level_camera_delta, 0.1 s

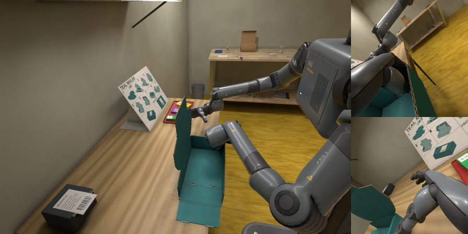R 60 522 890, -30 12 -95, -95 6 30, 96, tips 16 -25 116, 30 118 116, 6 119 118, -19 119 114. L 179 595 761, 5 97 25, -21 25 -95, 3, tips 16 -38 123, 24 -58 124, 6 -58 124, -14 -59 121. Base. Camera 1506, -2 49 87, 100 4 0

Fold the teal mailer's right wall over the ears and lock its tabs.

R505499503500500500500t500500500i500499500m500500500r500500499 L506500498500499500497t507466482i498519491m500512495r500506498 B500500500
